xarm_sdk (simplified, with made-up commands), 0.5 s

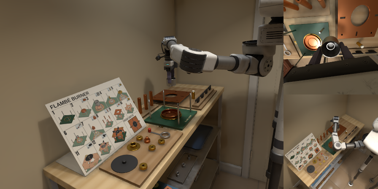R 679 17 191, 0 0 -100, 17 -99 0, 56. Base. Camera 176 1033 482, 56 -77 -31, -82 -56 -10
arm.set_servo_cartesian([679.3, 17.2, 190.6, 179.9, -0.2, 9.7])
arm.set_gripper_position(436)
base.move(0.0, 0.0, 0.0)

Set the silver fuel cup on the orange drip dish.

arm.set_servo_cartesian([637.6, 121.3, 139.7, 180.1, 0.0, 9.7])
arm.set_gripper_position(359)
